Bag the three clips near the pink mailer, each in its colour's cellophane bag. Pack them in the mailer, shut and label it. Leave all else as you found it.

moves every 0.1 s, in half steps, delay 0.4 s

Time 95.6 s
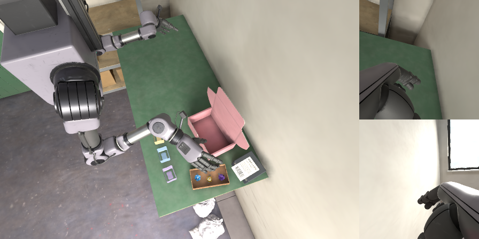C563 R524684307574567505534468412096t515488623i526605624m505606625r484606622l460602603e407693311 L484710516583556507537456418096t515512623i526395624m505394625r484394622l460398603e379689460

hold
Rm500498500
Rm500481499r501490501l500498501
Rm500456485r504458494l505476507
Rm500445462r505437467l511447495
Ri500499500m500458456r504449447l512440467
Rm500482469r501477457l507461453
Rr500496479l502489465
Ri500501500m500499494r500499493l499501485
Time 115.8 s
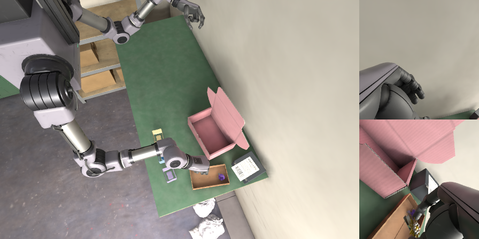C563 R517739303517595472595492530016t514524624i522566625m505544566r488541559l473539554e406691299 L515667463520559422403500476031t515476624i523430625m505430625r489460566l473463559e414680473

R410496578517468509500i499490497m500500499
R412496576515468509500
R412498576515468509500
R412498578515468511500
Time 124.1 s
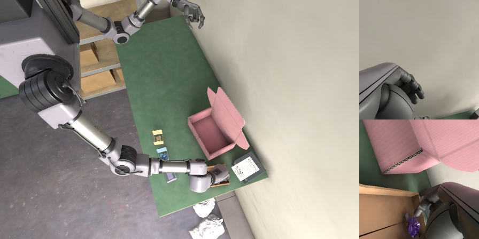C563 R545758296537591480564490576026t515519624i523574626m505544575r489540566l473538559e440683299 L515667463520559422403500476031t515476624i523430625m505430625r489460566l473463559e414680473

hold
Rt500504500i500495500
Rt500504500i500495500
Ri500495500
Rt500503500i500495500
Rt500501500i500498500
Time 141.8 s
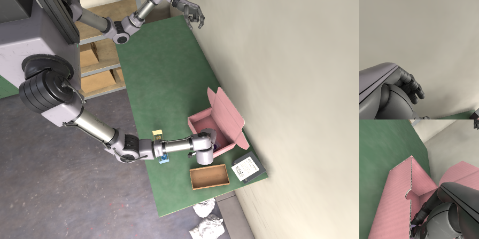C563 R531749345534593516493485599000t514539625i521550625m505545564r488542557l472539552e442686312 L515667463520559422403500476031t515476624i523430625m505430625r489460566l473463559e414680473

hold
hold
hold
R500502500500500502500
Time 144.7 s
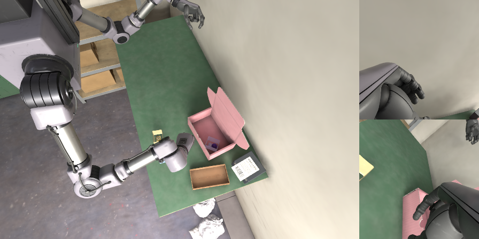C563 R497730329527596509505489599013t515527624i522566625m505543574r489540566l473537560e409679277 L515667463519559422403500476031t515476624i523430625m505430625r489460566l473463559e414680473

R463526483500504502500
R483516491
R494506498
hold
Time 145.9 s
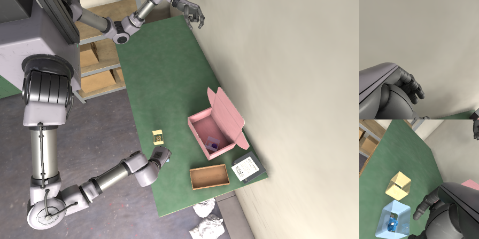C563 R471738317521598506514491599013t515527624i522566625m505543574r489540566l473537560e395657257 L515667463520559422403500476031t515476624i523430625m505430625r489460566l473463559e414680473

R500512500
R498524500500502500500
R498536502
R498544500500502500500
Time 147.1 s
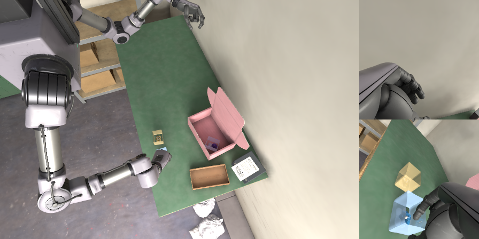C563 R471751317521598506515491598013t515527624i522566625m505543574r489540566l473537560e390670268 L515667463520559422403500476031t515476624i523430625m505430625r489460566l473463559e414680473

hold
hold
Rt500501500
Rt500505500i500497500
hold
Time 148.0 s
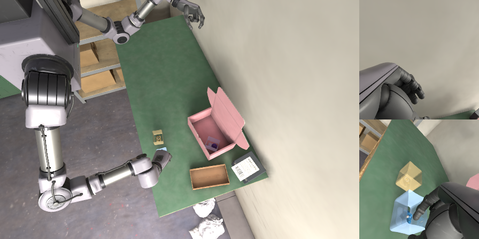C563 R471752317521598506515491598012t515528624i522565625m505543574r489540566l473537560e390671269 L515667463520559422403500476031t515476624i523430625m505430625r489460566l473463559e414680473

Rt500504500i500497500
Rt500504500i500497500
Rt500504500i500497500
Rt500504500i500496500
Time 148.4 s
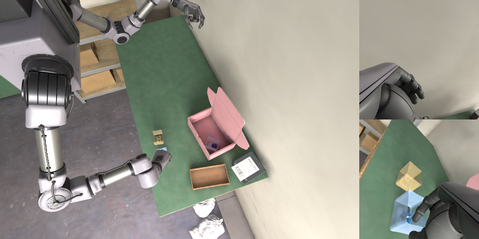C563 R471752317521598506515491598004t515533624i522562625m505543574r489540566l473537560e390671269 L515667463520559422403500476031t515476624i523430625m505430625r489460566l473463559e414680473

Rt500504500
Rt500504500i500496500
Ri500496500
Rt500505500i500496500
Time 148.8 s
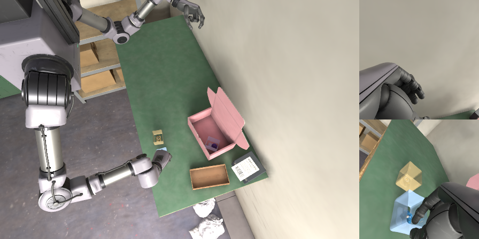C563 R471752317521598506515491598000t515538624i521558625m505543574r489540566l473537560e390671269 L515667463520559422403500476031t515476624i523430625m505430625r489460566l473463559e414680473

R500494500i499495500
R500484500t500506500i499494499
R506464502i499492498
R516442507500500498500t501506498i500494498
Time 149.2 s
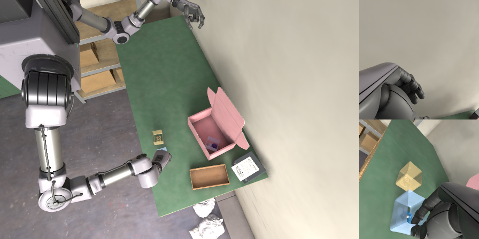C563 R471752317521598506515491598000t515541625i521555626m505543574r489540566l473537560e390671269 L515667463520559422403500476031t515476624i523430625m505430625r489460566l473463559e414680473

R525420510500498496500t502511497i499490497m500500498r500500499l500500499
R533412514t502513496i499489496m500500497r500500497l500500497
R547416521502496496500m500500497
R560428528502496494500m500500497r500500497
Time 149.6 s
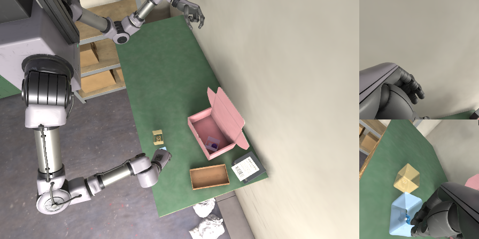C563 R471748317521598505515491598000t514542626i521553627m505543574r489540566l473537560e390668266 L515667463520559422403500476031t515476624i523430625m505430625r489460566l473463559e414680473

R576450533502494494500m500500497r500500497l500500498
R587474540502492494500m500500497l500500498
R597486547503492492500m500500497r500500497l500500498
R599492547503492492500m500500497r500501497l500500498
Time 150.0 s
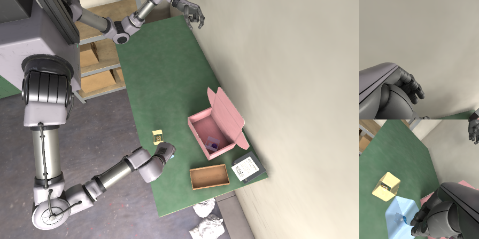C563 R478730320524597506513490599000t514543626i521552626m505543572r489540564l473537557e400657257 L515667463520559422403500476031t515476624i523430625m505430625r489460566l473463559e414680473

R599496545503492492500m500500497l500501498
R601496545503492492500m500501498
R599496547503492492500m500501498r500501499l500501499
R597496545503494492500l500501499
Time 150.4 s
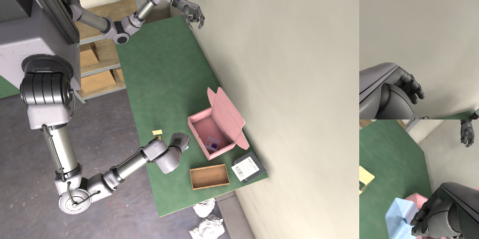C563 R497722329528596509507488599000t513543625i521552626m505543568r489540560l473537555e410673271 L515667463520559422403500476031t515476624i523430625m505430625r489460566l473463559e414680473

R597496543503494492500r500501499
R595494543501492492500l500501499
R580494538501494492500
R556496526500496494500
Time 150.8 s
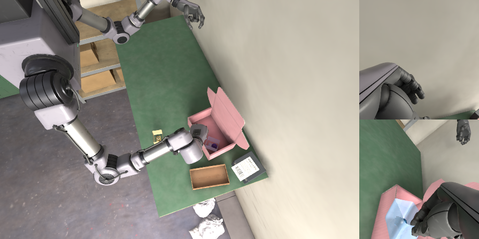C563 R519721339532594514500485599000t513543625i521552626m505544565r488541558l473538553e428685294 L515667463520559422403500476031t515476624i523430625m505430625r489460566l473463559e414680473

R529500512
R510500503500500498500
hold
hold
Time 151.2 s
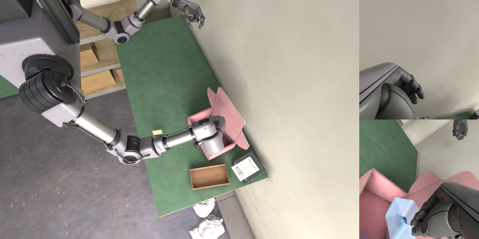C563 R540720349536591517494484599000t513543625i521552626m505544564r488542557l472540552e446683311 L515667463520559422403500476031t515476624i523430625m505430625r489460566l473463559e414680473

hold
hold
R500500500
hold
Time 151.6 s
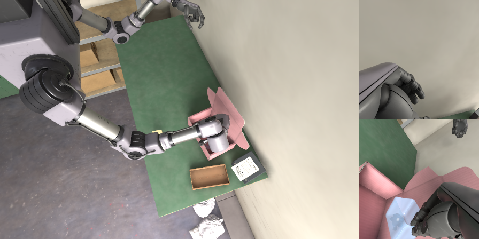C563 R543720350538591518492484598000t513543625i521552626m505544564r488542557l472540552e450682314 L515667463520559422403500476031t515476624i523430625m505430625r489460566l473463559e414680473

hold
hold
R500512500
R500526500
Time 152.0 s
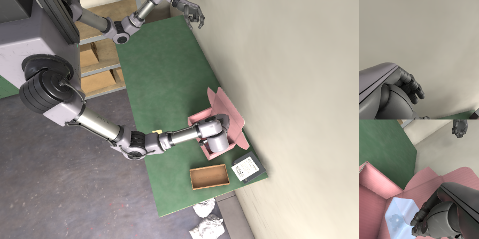C563 R543720350538591518493484598000t513543625i521552626m505544564r488542557l472540552e450682314 L515667463520559422403500476031t515476624i523430625m505430625r489460566l473463559e414680473

R500542500
R500554500
R500558500
R500560500
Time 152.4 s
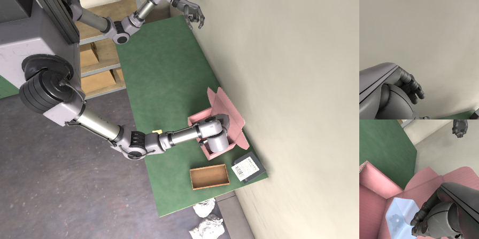C563 R543721350538591518493484598000t513543625i521552626m505544564r488542557l472540552e450682314 L515667463520559422403500476031t515476624i523430625m505430625r489460566l473463559e414680473

R500558500
R500554500
R500548500
R500540498
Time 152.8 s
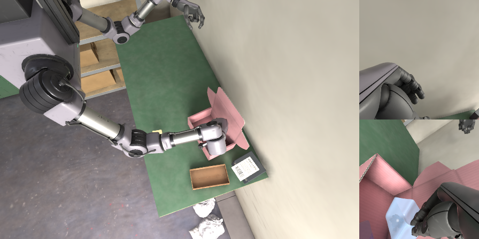C563 R543732350538591518493484598000t513543625i521552626m505544564r488542557l472540552e451682316 L515667463520559422403500476031t515476624i523430625m505430625r489460566l473463559e414680473

R500530498
R500524498
R500520500
R500514500
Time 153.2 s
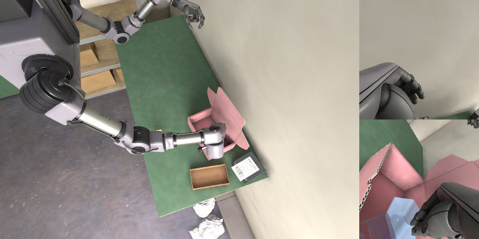C563 R544744351538591518493484598000t513543625i521552626m505544564r488542557l472540552e453681319 L515667463520559422403500476031t515476624i523430625m505430625r489460566l473463559e414680473

R500508500
hold
hold
hold
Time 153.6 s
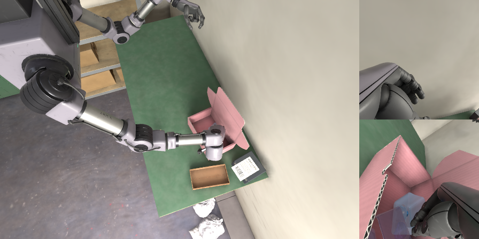C563 R544750350538591518493484598000t513543625i521552626m505544564r488542557l472540552e456679320 L515667463520559422403500476031t515476624i523430625m505430625r489460566l473463559e414680473

hold
hold
hold
Rt502508497i499492497m500500501r500500501l500500501
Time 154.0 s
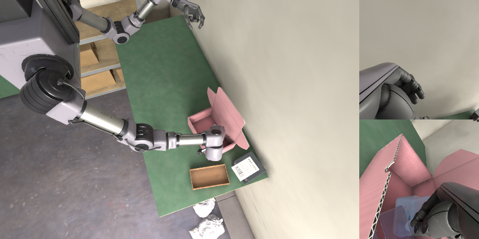C563 R544751350538591518493484598000t513544625i521552626m505544564r488542557l472540552e456679321 L515667463520559422403500476031t515476624i523430625m505430625r489460566l473463559e414680473

Rt502497499i500501499m500499505r500499504l500499504
Rt502487500i501511500m500500506r500497507l500499505
Rt502484500i501514500m500500506r500498507l500499505
Rt501485499i501513499m500500506r500499505l500499504
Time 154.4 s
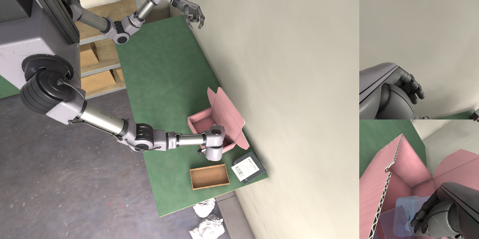C563 R544751350538591518493484598000t513544625i521552626m505544564r488542557l472540552e456679321 L515667463520559422403500476031t515476624i523430625m505430625r489460566l473463559e414680473

Ri501506500
Rt500497500
hold
R500494500
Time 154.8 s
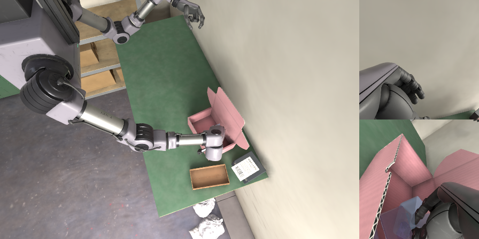C563 R544751350538591518493484598004t515534625i522560626m505544570r489539563l473539557e456679321 L515667463520559422403500476031t515476624i523430625m505430625r489460566l473463559e414680473

R500484500
R500470500
R500456500
R496442498
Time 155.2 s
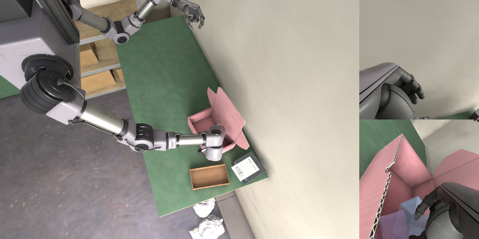C563 R544751350538591518493484598015t515526624i522567626m505544574r489540566l473538559e456679321 L515667463520559422403500476031t515476624i523430625m505430625r489460566l473463559e414680473

R490428497t500501500
R464434497500504504500
R430450495500508506500
R396476493499510508500
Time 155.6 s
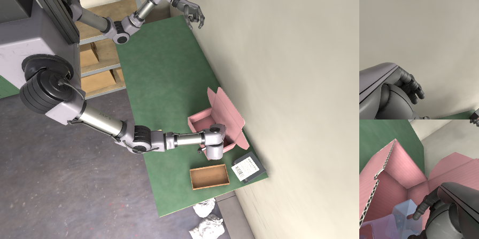C563 R544744350538591518493484598014t515526625i522567626m505544574r489540566l473538559e453681319 L515667463520559422403500476031t515476624i523430625m505430625r489460566l473463559e414680473

R380494492499512508500
R374502491497512510500
R372504491497512510500
R374504489497514510500
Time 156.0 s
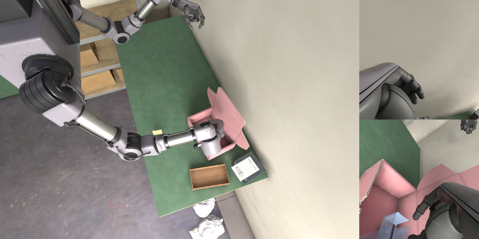C563 R536731349537592516496484599013t515527625i522567626m505544574r489540566l473538559e442686313 L515667463520559422403500476031t515476624i523430625m505430625r489460566l473463559e414680473

R372504489499514510500
R376506491499512510500
R378508491497512510500
R390518492497510508500
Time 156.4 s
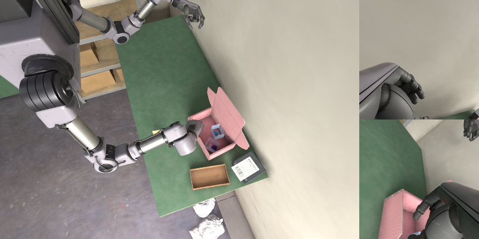C563 R509730347532594511506487599013t515527625i522567626m505544574r489540566l473538559e416692303 L515667463519559422403500476031t515476624i523430625m505430625r489460566l473463559e414680473

R404530493498510506500
R424532495500508506500
R446528496500504504500
R470518496498502502500
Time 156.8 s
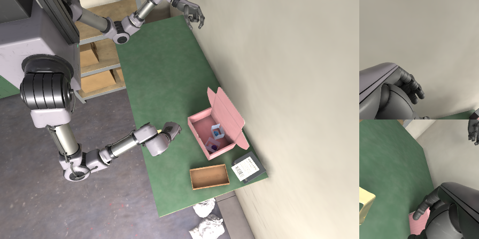C563 R481731345526596506517489598013t515527625i522567626m505544574r489540566l473538559e389688296 L515667463519559422403500476031t515476624i523430625m505430625r489460566l473463559e414680473

R488508499500502502500
hold
hold
hold
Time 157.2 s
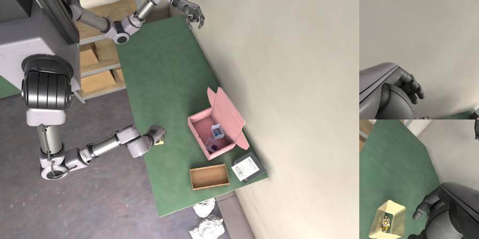C563 R464737343523597504523491597013t515527625i522567626m505544574r489540566l473538559e372684297 L515667463520559422403500476031t515476624i523430625m505430625r489460566l473463559e414680473

hold
hold
hold
hold
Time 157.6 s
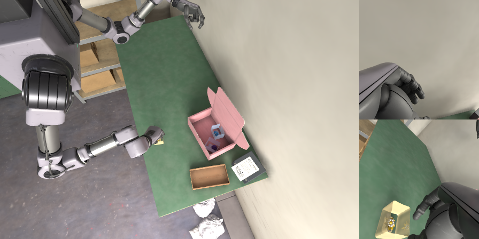C563 R462738343522597504524491597013t515527625i522567626m505544574r489540566l473538559e371683297 L515667463520559422403500476031t515476624i523430625m505430625r489460566l473463559e414680473

hold
hold
R500512500
R500524500
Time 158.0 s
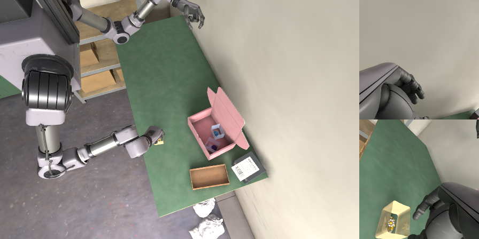C563 R462738343522597504524491597013t515527625i522567626m505544574r489540566l473538559e371683297 L515667463520559422403500476031t515476624i523430625m505430625r489460566l473463559e414680473

R500536500
R502544498
R502542498
R500534500
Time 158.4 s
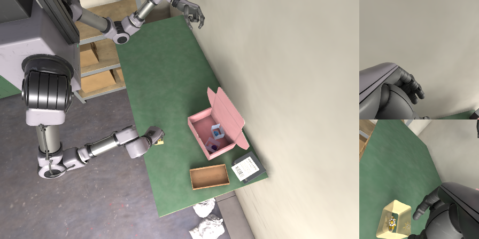C563 R462740343522597504524491597013t515527625i522567626m505544574r489540566l473538559e371683298 L515667463520559422403500476031t515476624i523430625m505430625r489460566l473463559e414680473

R500526500498500500500
R500518500
R500510500
hold
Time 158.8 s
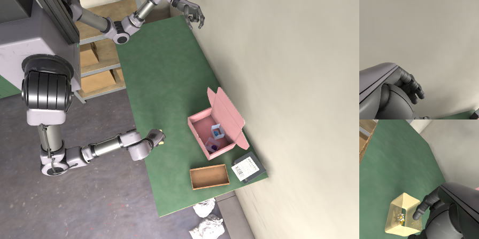C563 R462749343522597504524491597013t515527625i522567626m505544574r489540566l473538559e372685300 L515667463520559422403500476031t515476624i523430625m505430625r489460566l473463559e414680473

hold
hold
hold
hold
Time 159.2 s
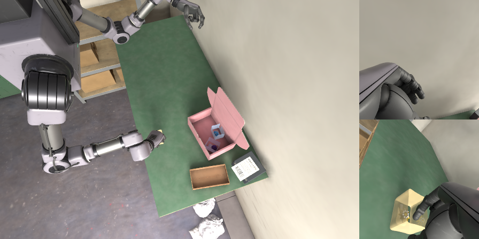C563 R462752343522597503524492597013t515527625i522567626m505544574r489540566l473538559e372686302 L515667463520559422403500476031t515476624i523430625m505430625r489460566l473463559e414680473

Rt500502500i500498500
Rt500506500i499494500
hold
Rt500506500i499494500
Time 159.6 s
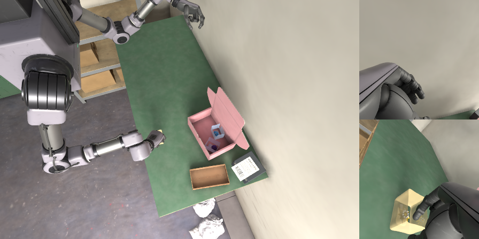C563 R462752343522597503524492597013t515527625i522567626m505544574r489540566l473538559e372686302 L515667463520559422403500476031t515476624i523430625m505430625r489460566l473463559e414680473

Rt500506500i499494500
Rt500506500i499494500
Rt500506499i499493499
Rt500506499i499493499
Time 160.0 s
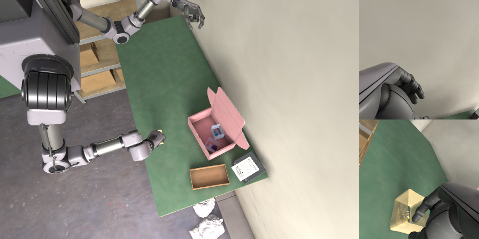C563 R462752343522597503524492597006t515532625i522561626m505544574r489540566l473538559e372686302 L515667463520559422403500476031t515476624i523430625m505430625r489460566l473463559e414680473

Rt501502499i500497499
R500494500t501506498i500494497m500500498r500501499l500500499
R500486500t501508498i499492497m500500497r500500497l500500497
R502468502502500500500t501508498m500500497
